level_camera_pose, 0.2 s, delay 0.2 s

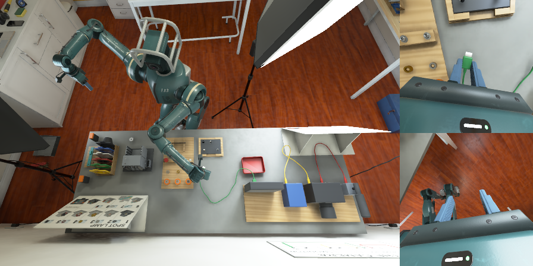R -741 905 706, 0 100 0, -83 0 56, 60. L -33 1091 210, 11 96 27, 94 -1 -34, 20. Base. Camera 1143, -4 92 38, 100 4 0
R315726427500600500417500556060 L492773302511596527594499466020 B500500500

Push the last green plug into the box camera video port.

L495760303522595520568499427000
